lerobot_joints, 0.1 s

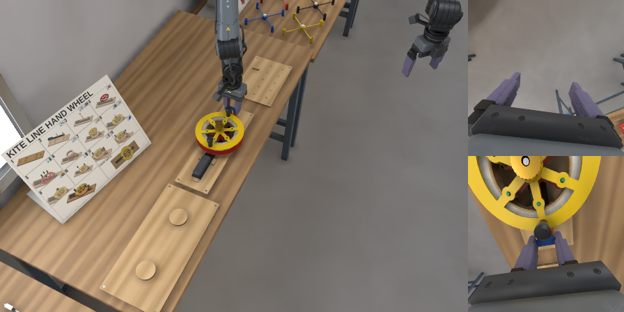R joints 1 62 -54 63 -33 -6 -60, 214 -572 879, 0 0 -100, -71 -70 0, 34. L joints 16 -10 -30 84 0 -103 32, 462 -18 1117, 0 0 -100, 0 100 0, 94. Torso joints 743. Base. Camera 1260 -938 2097, -55 20 -81, 34 94 0
{"right_j1.pos": 1.4, "right_j2.pos": 61.9, "right_j3.pos": -53.6, "right_j4.pos": 63.1, "right_j5.pos": -32.8, "right_j6.pos": -6.1, "right_j7.pos": -60.3, "right_grip.pos": 36, "left_j1.pos": 16.2, "left_j2.pos": -10.0, "left_j3.pos": -30.5, "left_j4.pos": 84.1, "left_j5.pos": -0.4, "left_j6.pos": -103.0, "left_j7.pos": 32.3, "left_grip.pos": 100, "t1.pos": 743.0, "forward.pos": 0.0, "left.pos": 0.0, "turn_left.pos": 0.0}

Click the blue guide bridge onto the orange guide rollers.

{"right_j1.pos": 1.4, "right_j2.pos": 62.0, "right_j3.pos": -53.6, "right_j4.pos": 63.3, "right_j5.pos": -32.8, "right_j6.pos": -6.2, "right_j7.pos": -60.2, "right_grip.pos": 52, "left_j1.pos": 16.2, "left_j2.pos": -9.9, "left_j3.pos": -30.5, "left_j4.pos": 84.1, "left_j5.pos": -0.4, "left_j6.pos": -103.0, "left_j7.pos": 32.3, "left_grip.pos": 100, "t1.pos": 743.0, "forward.pos": 0.1, "left.pos": 0.1, "turn_left.pos": 0.0}
